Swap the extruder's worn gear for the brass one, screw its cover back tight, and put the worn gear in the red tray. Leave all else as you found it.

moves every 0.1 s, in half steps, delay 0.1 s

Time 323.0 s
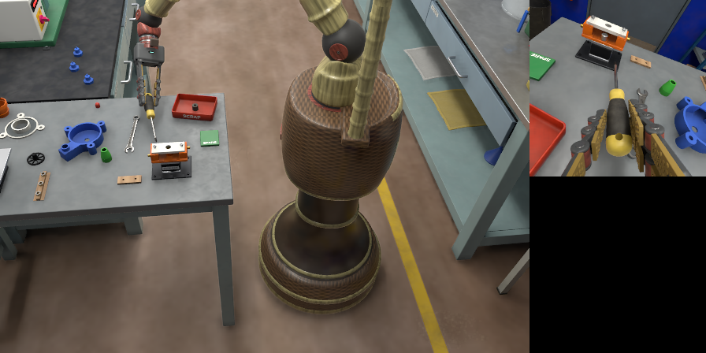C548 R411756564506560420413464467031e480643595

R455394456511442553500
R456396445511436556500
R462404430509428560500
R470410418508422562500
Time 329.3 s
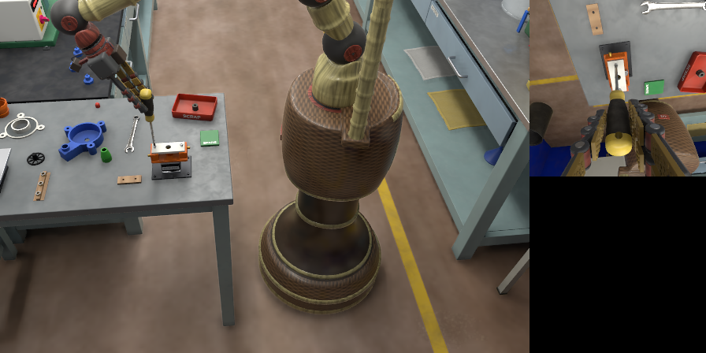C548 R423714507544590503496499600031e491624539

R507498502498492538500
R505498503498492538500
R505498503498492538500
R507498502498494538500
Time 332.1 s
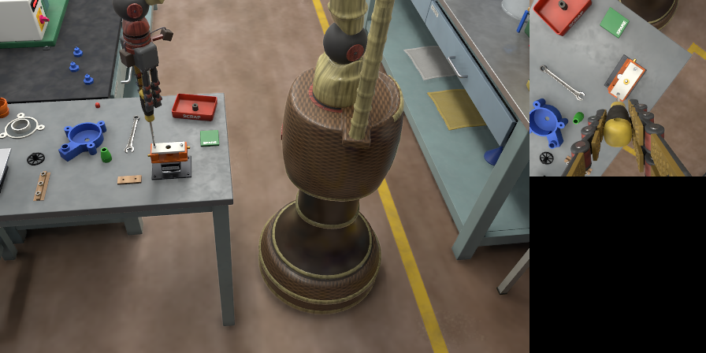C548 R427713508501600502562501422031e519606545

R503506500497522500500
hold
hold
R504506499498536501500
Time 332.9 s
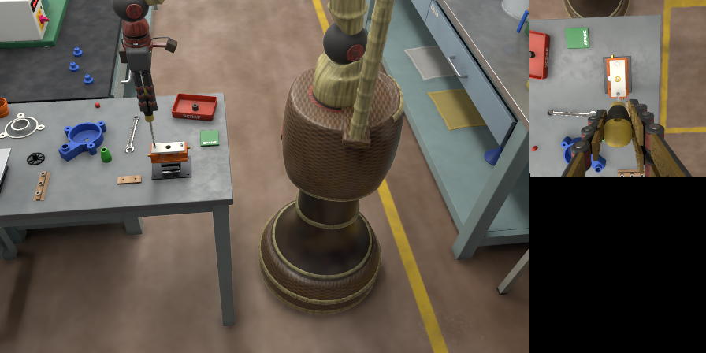C548 R427713508501600501504501400031e519606545

R502504496497618500500
R500504497497618500500
R500504497497620500500
R499504498497620500500
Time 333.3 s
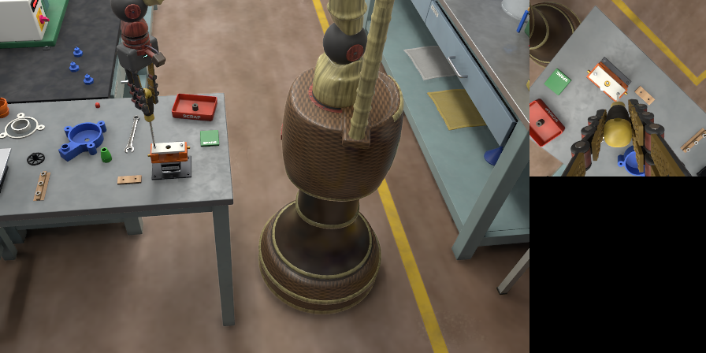C548 R427713507501600500431501428031e518606545

R499504498497620500500
R497504500496618501500
R497504503496616501500
R497504503497600500500
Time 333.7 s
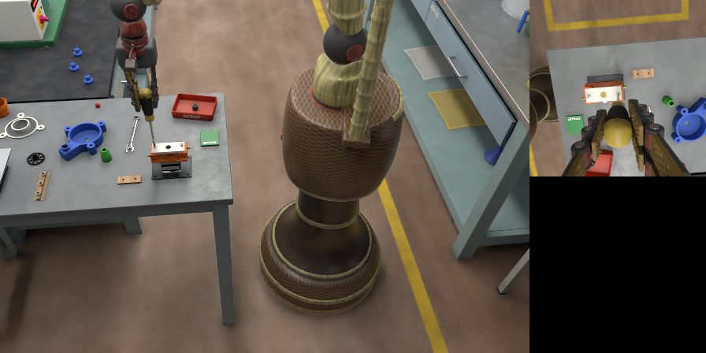C548 R426713506501600500400501501031e518606545

R498504501498580501500
R500504500498548501500
hold
hold
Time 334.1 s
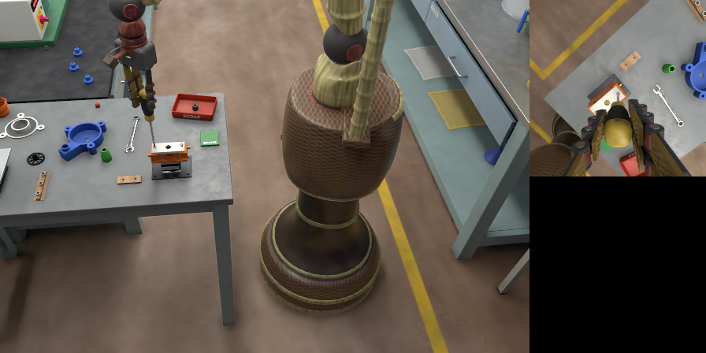C548 R425713506500600500416501554031e517606545

hold
R504490502498470501500
R506478500500436503500
R508476501501402502500
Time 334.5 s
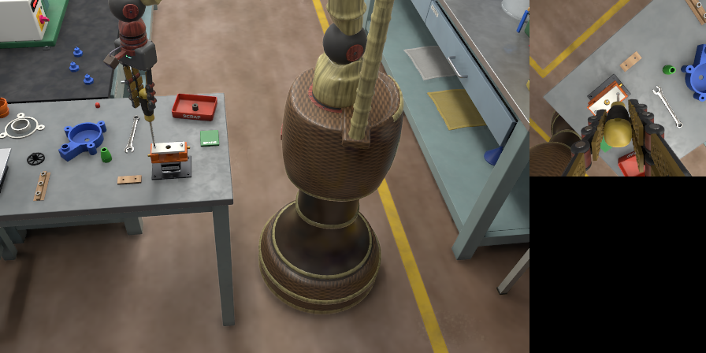C548 R425713506500600499410501544031e517606545

R511482501503382500500
R513492502503372500500
R508496504503372500500
R508496506503372500500
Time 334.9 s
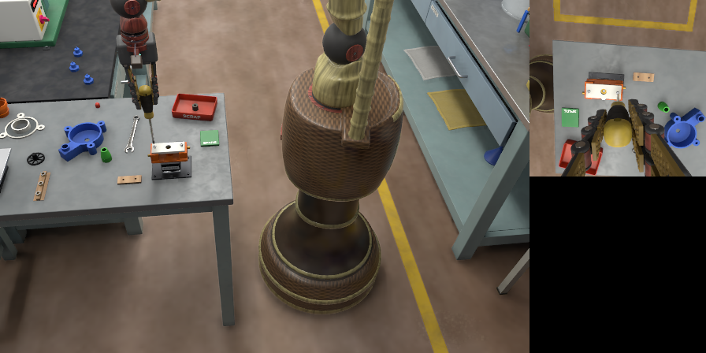C548 R427710506500600500406500466031e519605545

R508496506502370499500
R506494508502370499500
R506496508503370500500
R505496509501370502500
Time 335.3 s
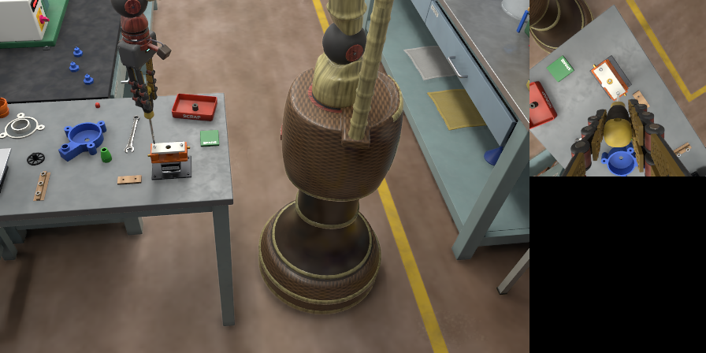C548 R427710507501600500467501405031e520604545

R502496509501370502500
R499494508501370502500
R498496507504370502500
R498496507504370502500
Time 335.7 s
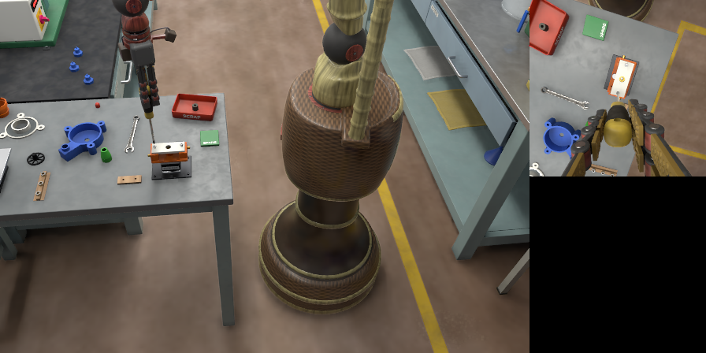C548 R427710508501600501554500416031e520604546

R497496505503370500500
R497496505501370502500
R495496504501370502500
R497496503501370502500
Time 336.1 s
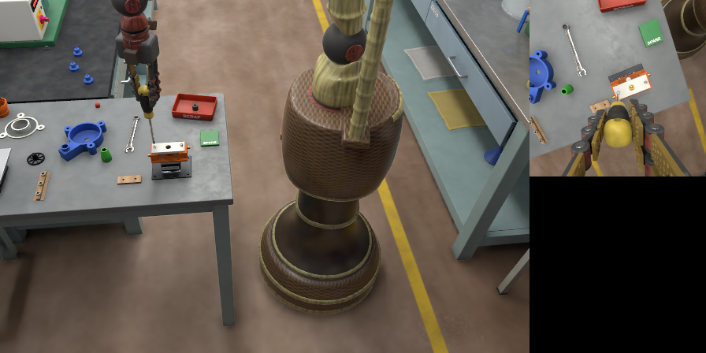C548 R426710509500600501599500489031e520604546

R497494500503370500500
R496496498503370503500
R497496497503372503500
R500500497501384502500
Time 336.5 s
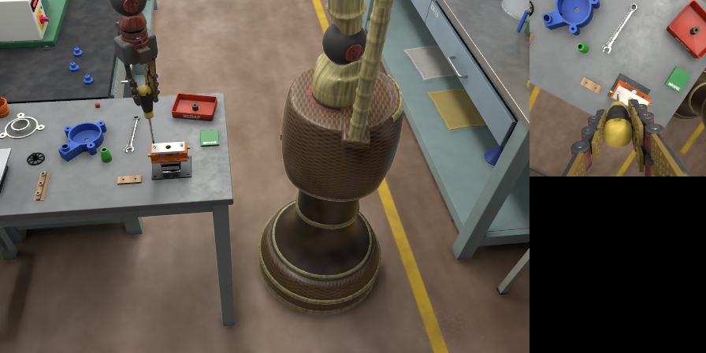C548 R425710508499600500570500571031e519604546

R502500499503402500500
R502500499500440500500
R503496500500474500500
hold
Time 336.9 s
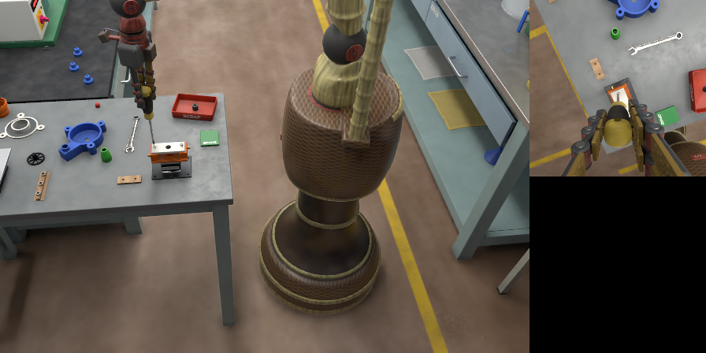C548 R425711508499600500521500598031e519605545

R503496503
hold
R501500502
R504506502
R504510502
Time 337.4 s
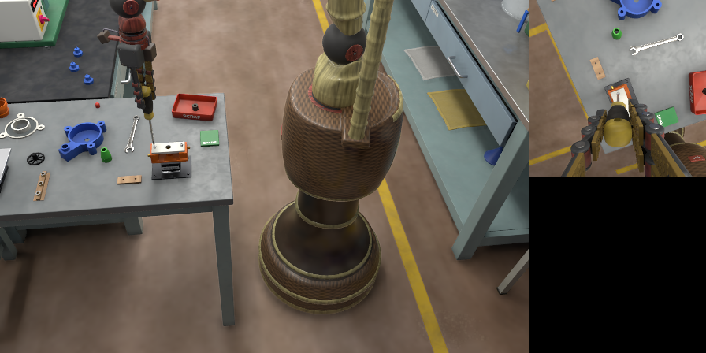C548 R424711508499600500520500598031e518605545

R504508502
R503502503
R503502503
hold
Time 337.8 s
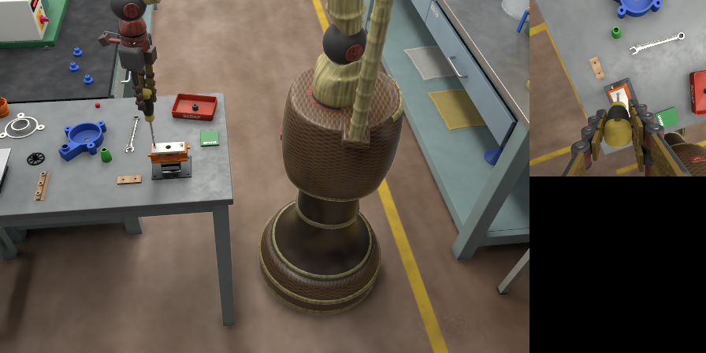C548 R425713508499600500520500598031e518605545

hold
R503504503498540501500
R504506505498580501500
R505506506497612500500
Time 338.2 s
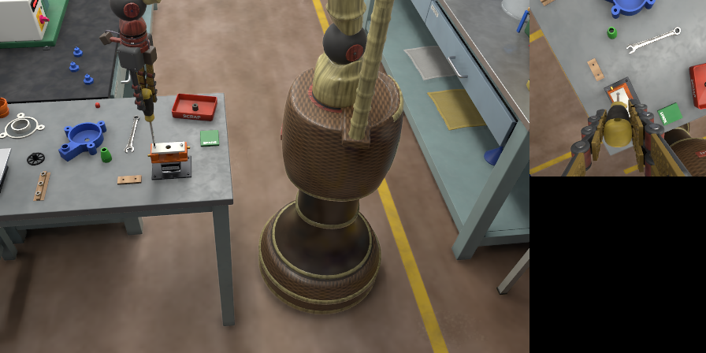C548 R425713508499600500536500593031e518605545

R506506508497624500500e496510498
R508506506497630500500e497508497
R510506505497630500500e497506497
R510506502497630500500e497502497
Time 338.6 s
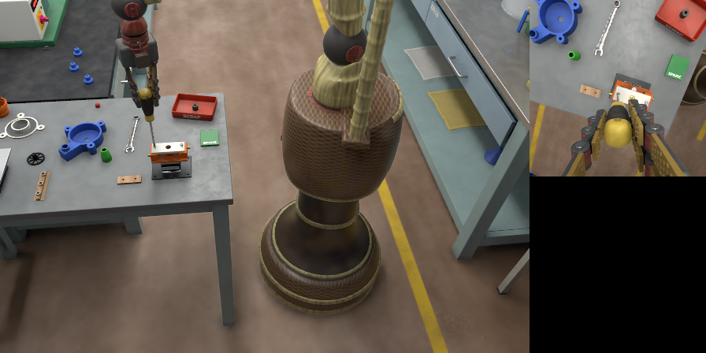C548 R426713509500600501593500536031e518606545

R510506502497630500500e496504495
R510506499497632500500e496504495
R510506499497632500500e496504495
R509506498497630500500e495504497
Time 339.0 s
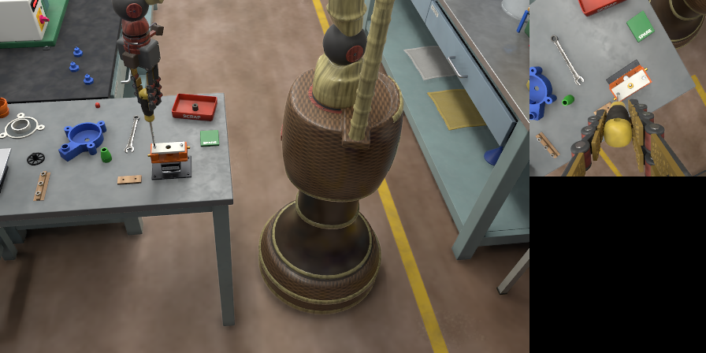C548 R427713509500600502586500450031e519605545

R507506499497630500500e493504495
R506506498497630500500
R505506496497632500500
R505506496497632500500
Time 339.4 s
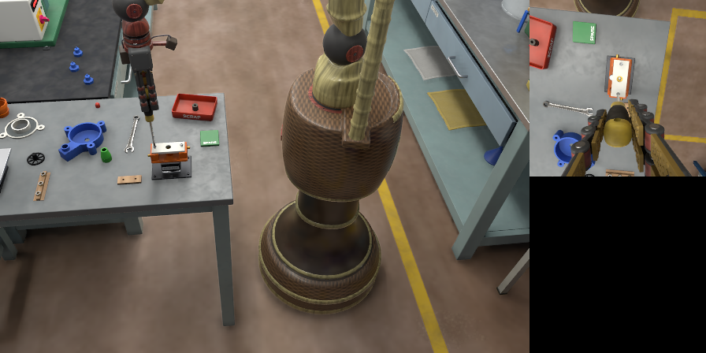C548 R427713508501600501515501401031e519605545

R503506495497632500500
R502506496497630500500
R500506497497630500500
R499506498497630500500
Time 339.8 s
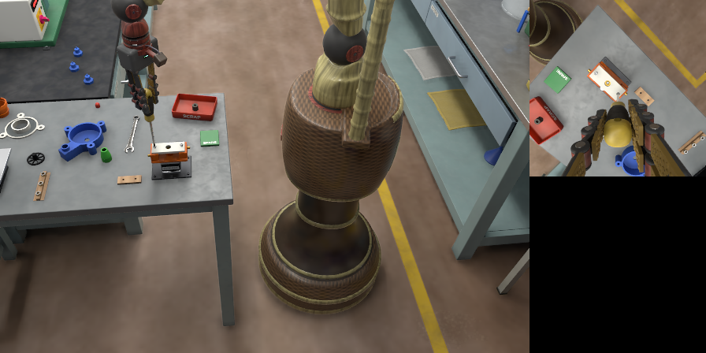C548 R427713506501600500432501426031e518605545

R499504498497630500500
R497504500497630500500
R498504501497628500500
R497504503497612500500
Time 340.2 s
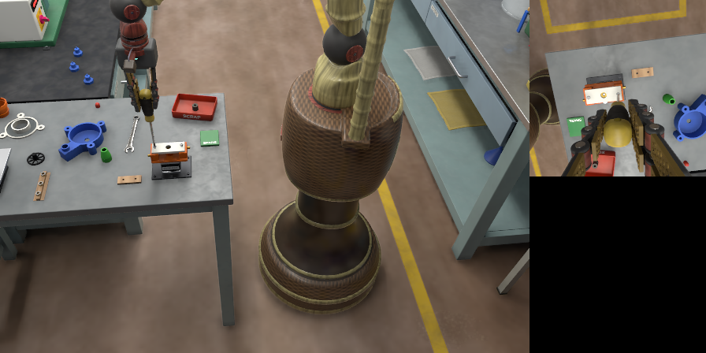C548 R426713506501600500400501506031e518606545

R500504503497588500500
R501504502498552501500
hold
hold
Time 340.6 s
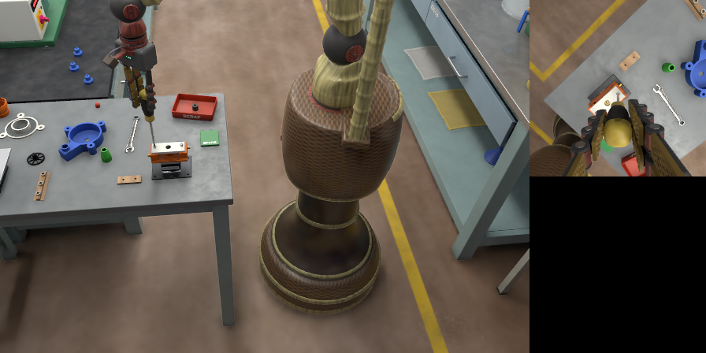C548 R425713506500600500416500555031e517606545

hold
R504490502498470501500
R506480500500434500500
R508478501500402500500
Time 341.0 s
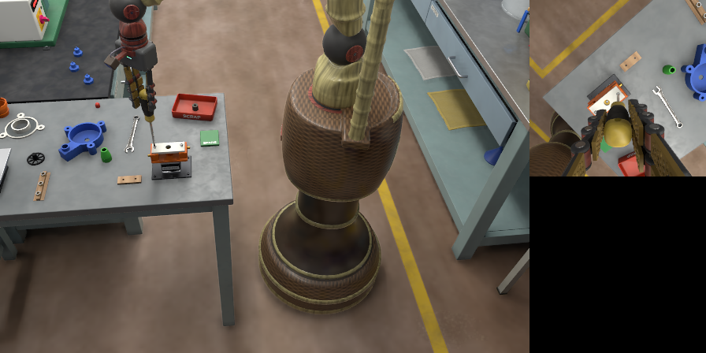C548 R425713506500600500410500544031e518606545

R511486501501384502500
R511494504501374502500
R510496505503370500500
R508496506503370500500
